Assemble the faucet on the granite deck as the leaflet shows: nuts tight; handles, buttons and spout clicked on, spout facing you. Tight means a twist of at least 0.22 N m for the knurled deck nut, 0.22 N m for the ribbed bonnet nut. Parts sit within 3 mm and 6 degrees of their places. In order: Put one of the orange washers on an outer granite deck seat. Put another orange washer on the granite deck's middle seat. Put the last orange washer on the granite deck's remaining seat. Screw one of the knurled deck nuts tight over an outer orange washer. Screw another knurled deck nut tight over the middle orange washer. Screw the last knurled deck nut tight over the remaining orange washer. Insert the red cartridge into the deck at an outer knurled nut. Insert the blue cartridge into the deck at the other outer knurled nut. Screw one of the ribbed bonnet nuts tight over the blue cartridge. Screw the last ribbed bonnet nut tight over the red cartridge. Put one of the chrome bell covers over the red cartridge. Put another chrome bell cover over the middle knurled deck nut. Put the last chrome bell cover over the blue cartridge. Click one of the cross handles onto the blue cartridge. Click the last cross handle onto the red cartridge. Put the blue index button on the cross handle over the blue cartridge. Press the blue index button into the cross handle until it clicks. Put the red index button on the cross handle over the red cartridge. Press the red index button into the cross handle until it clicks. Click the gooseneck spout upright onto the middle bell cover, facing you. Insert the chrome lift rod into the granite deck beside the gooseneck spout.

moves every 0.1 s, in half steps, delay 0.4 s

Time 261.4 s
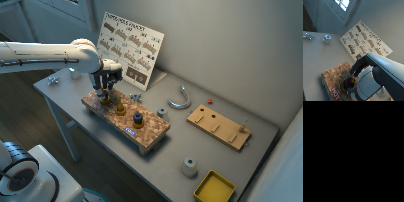C544 R448655429500600499520500598049t516527677i534598678m509598678r486557594l470555585e392552317

R564500487m500494499
R563500480m500492498
R543500481i499496500
Ri499492499m500499500
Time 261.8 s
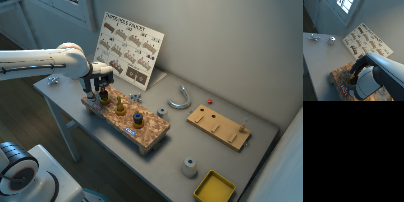C544 R442655423501600501520499598043t524537676i534598678m509604679r486557594l470555585e386554309

Ri499492499m500501500
Ri499491499m500501501
hold
R502500510i499490498
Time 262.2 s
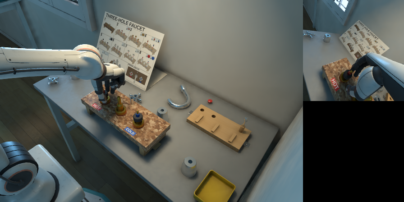C544 R454655421500600500520500598044t522535676i534604679m509597677r486557594l470555585e388553316

R503500544
R496502558i500493498
R473500533i500501500
R454498508i501505501
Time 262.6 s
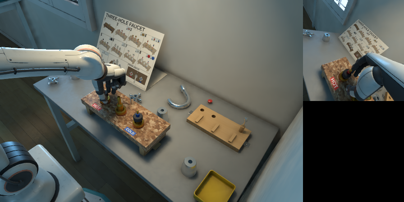C544 R454655421500600500521500598044t522535676i534602679m509598678r486557594l470555585e388553316

R445498513
R450498511t507507500i500503501
R462498473t506510499
R484498446
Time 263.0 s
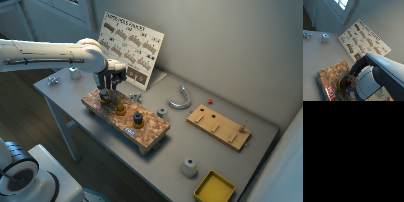C544 R452655429500600499520501598043t517531677i533593677m509598678r486557594l470555585e393552319

R522498460t499500500
R554500484
R566502483m499493498
R557500492t499499500m499493498
